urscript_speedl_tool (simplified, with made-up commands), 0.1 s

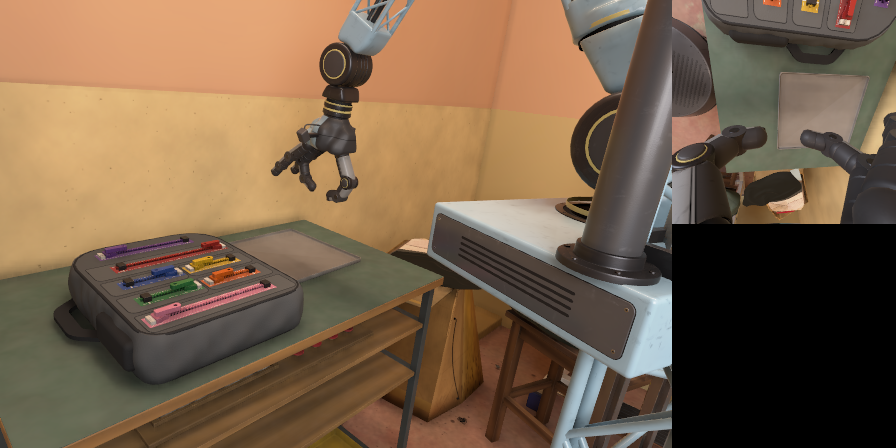R -11 245 978, -10 99 9, -72 -14 67, 40, tips 0 -33 158, 30 125 157, 0 31 160, -30 124 157. Base. Camera 1184, 3 30 95, 100 -9 0

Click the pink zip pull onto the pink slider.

speedl(in_tool([0.000, 0.000, 0.000, 0.00, 0.00, 0.00]), a=5)
rq_move(188)
set_thumb([0.000, 0.000, 0.000])
set_index([0.000, 0.000, 0.000])
set_middle([0.000, 0.000, 0.000])
set_ring([0.000, 0.000, 0.000])
set_base([0.000, 0.000, 0.00])
